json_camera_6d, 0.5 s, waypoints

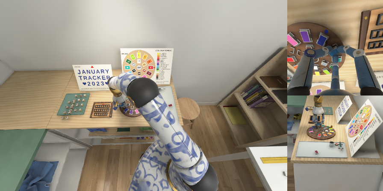R -163 72 807, 1 57 82, -79 -50 35, 19, tips 0 -17 146, 14 8 145, -15 10 146. Base. Camera 745, 0 -57 -82
{"arm": {"position": [-0.163, 0.072, 0.807], "rotation": [-0.611, 0.655, -0.445, -0.792, -0.500, 0.350], "gripper": 0.019, "thumb": [0.000, -0.017, 0.146], "index": [0.014, 0.008, 0.145], "middle": [-0.015, 0.010, 0.146]}, "base": [0.000, 0.000, 0.000]}

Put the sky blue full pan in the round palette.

{"arm": {"position": [-0.162, 0.075, 0.810], "rotation": [-0.653, 0.624, -0.429, -0.757, -0.532, 0.378], "gripper": 0.003, "thumb": [0.000, -0.013, 0.144], "index": [0.012, 0.007, 0.144], "middle": [-0.008, 0.004, 0.143]}, "base": [0.000, 0.000, 0.000]}
